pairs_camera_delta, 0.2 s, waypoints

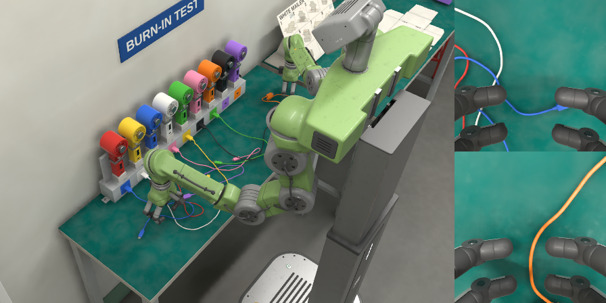R 274 -260 2322, 1 69 72, -22 70 -68, 25, tips 18 -21 131, 18 20 130, -18 20 131, -18 -20 131. L -210 203 1749, -3 68 73, -61 57 -55, 38, tips 18 27 131, 18 -27 131, -18 -27 130, -18 27 130. Base. Camera 1531, 3 -68 -73

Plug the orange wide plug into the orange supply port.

R: position x=-1 y=+16 z=+18 rotation rx=+0.5 ry=+0.3 rz=+0.4 grip=-4 thumb thumb_x=+0 thumb_y=+2 thumb_z=-1 index index_x=+0 index_y=-4 index_z=-1 middle middle_x=+0 middle_y=-4 middle_z=-1 ring ring_x=+0 ring_y=+4 ring_z=-1 | L: position x=+0 y=+0 z=+0 rotation rx=+0.2 ry=+0.0 rz=+0.0 grip=+1 thumb thumb_x=+1 thumb_y=+1 thumb_z=+0 index index_x=+0 index_y=+0 index_z=+0 middle middle_x=+0 middle_y=+0 middle_z=+0 ring ring_x=+0 ring_y=+0 ring_z=+0 | base forward=+0 left=-1 turn_left=+0.0
